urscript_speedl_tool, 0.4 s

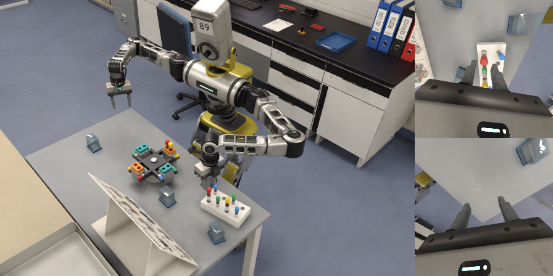R -393 1028 1467, 0 100 0, -95 0 -30, 62. L 25 1064 993, 0 100 0, 77 0 64, 33. Base. Camera 1202, 1 64 77, 100 -2 0

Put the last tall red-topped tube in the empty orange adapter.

speedl(in_tool([0.000, 0.000, 0.000, 0.00, 0.00, 0.00]), a=5) # right
rq_move(111) # right
speedl(in_tool([-0.001, -0.001, 0.007, 0.00, 0.00, 0.00]), a=5) # left
rq_move(179) # left
set_base([0.000, 0.000, 0.000])
